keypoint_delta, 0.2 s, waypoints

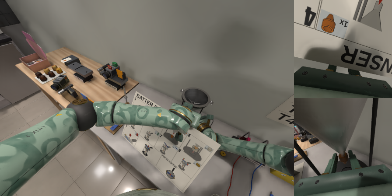R 259 600 439, -31 16 94, 95 -1 31, 34. L 188 444 330, 44 65 62, -83 3 56, 28. Base. Head 0 47. Camera 1536, 0 73 68, 100 0 0

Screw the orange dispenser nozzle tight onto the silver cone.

R481501494536502518540503501 L500500501 B500500500
